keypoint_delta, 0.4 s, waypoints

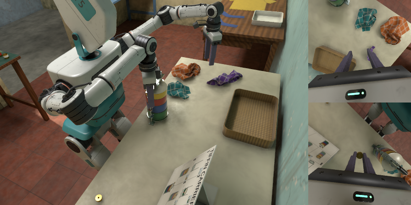R -50 592 671, 0 100 -1, -10 1 99, 24. L 256 608 1007, 0 100 0, -16 0 99, 60. Base. Camera 855, -4 66 75, 100 6 0

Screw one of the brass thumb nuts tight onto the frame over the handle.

R487468582510500517490499486 L500500500 B500500500
